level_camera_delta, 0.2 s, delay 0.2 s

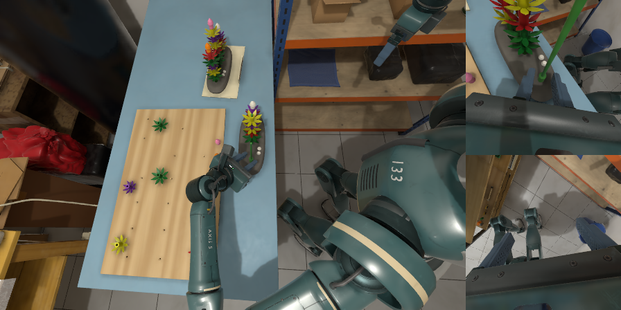R 404 481 472, 0 100 0, 74 0 68, 110. L -4 618 203, 53 64 56, 73 -1 -69, 30. Base. Camera 681, -8 94 33, 100 9 0

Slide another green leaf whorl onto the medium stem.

R500500500 L444470464500495500500 B500500500
